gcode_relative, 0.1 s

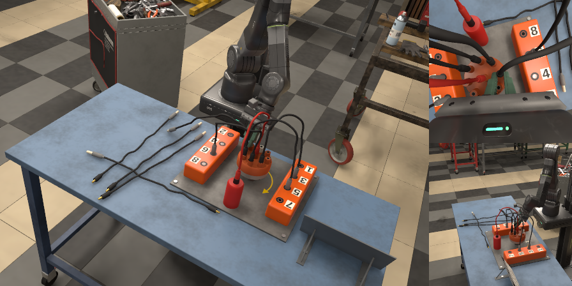R 453 214 146, 43 -8 -90, -18 -98 0, 14. Base. Camera 1569 529 1028, -73 -29 -62, -46 88 14

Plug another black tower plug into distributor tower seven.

G91 G1 X0.0 Y0.0 Z0.0 A0.0 B0.0 C0.0 S25.1
